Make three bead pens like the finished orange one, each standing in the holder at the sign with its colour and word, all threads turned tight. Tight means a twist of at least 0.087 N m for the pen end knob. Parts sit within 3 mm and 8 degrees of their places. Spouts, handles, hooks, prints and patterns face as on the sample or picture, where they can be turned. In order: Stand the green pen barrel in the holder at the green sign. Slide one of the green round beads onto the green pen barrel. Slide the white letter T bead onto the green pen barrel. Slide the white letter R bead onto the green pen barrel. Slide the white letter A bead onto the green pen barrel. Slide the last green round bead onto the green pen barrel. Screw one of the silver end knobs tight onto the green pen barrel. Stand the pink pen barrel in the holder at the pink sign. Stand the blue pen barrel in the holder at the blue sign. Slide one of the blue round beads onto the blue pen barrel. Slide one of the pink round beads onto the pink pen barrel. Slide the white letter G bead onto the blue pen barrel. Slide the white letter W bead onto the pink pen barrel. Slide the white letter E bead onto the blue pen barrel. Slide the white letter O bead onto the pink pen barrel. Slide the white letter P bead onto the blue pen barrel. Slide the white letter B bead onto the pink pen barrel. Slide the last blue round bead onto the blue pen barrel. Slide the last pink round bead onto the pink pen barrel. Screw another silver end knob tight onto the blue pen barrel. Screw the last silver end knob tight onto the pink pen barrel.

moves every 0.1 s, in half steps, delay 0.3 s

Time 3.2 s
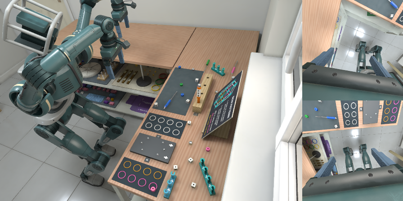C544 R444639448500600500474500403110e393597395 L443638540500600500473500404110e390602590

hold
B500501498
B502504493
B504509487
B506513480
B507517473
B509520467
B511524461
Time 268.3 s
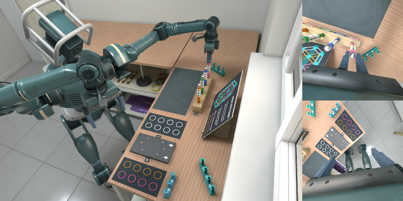C544 R445639376500600500420500440110e371597366 L560679503501600500538499593025e497644539

L500500500499454502500
L500500500500412500500
L500502500500392500500
L498500499500388500500
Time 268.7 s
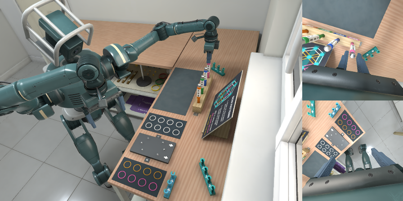C544 R445639376500600500420500440110e371597366 L560679503500600500525500597025e497644539

L500500500500388500500
L500500500502388501500
L500500500502386501500
L501500498500386500500
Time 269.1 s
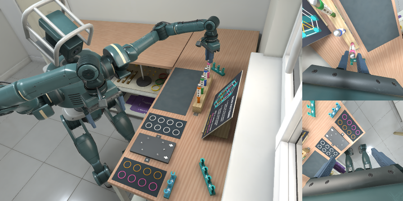C544 R445639376500600500420500440110e371597366 L560679503500600499447500585025e497643539

L500500500500388500500e499506502
L500500500500386500500
L501500498500386500500
L500500500499386502500
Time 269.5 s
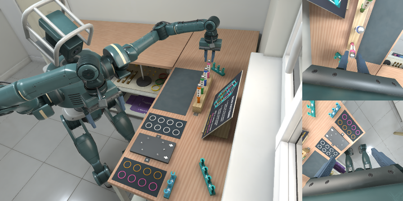C544 R445639376500600500420500440110e371597366 L560679503499600499401499516025e497643539

L500500500499386502500
L500500500500388500500
L500500500502388501500
L500500500500388500500
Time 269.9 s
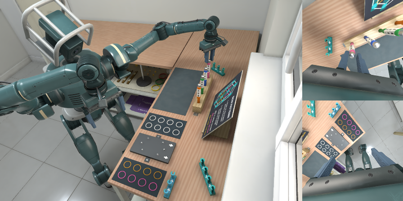C544 R445639377500600500420500440110e371597366 L560679503499600498422498437025e497643539

L500500500500388500500
L500500500499386502500e503506499
L500500500499388502500
L500500500500388500500
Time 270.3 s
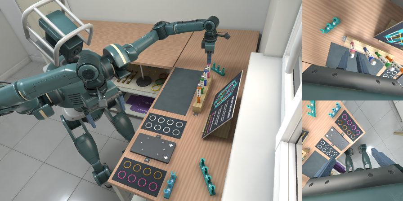C544 R445639376500600500420500440110e371597366 L560679503501600498484498401025e496643540

L500500500502386501500
L500500500500386500500
L502500501500388500500
L499500502500386500500
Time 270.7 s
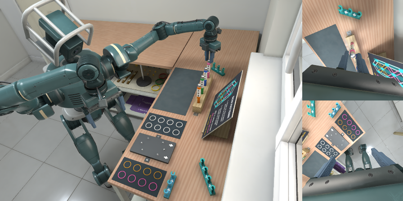C544 R445639377500600500420500440110e371597366 L560679503501600498571498430025e496643540

L500500500500388500500
L500500500500390500500
L500500500500400500500
L500500500499416502500e504506497
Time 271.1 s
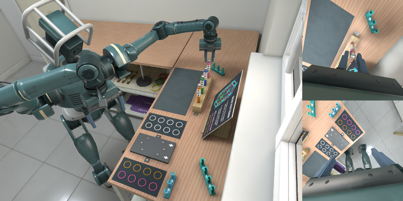C544 R445639376500600500420500440110e371597366 L560679503502600499600498506025e496642540

L500500500500436500500
L500500500500456500475
L500500500500478500500
L500500500500492500500
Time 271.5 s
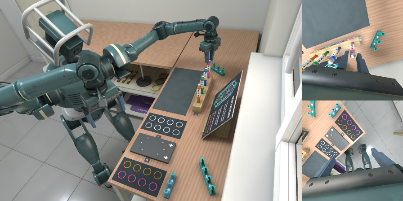C544 R445639376500600500420500440110e371597366 L560679503501600499580500560025e496643540

L500500500
hold
hold
L500500500500546500500
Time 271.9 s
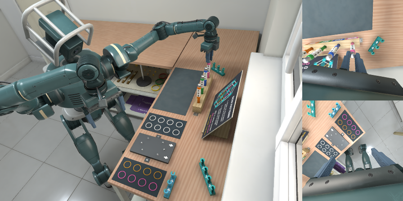C544 R445639376500600500420500440110e371597366 L560679503501600500570500571015e496643540

L500500500500594500500
L500500500500612500500
L500500500500612500500
L500500500498612499500
L500500500498612499500
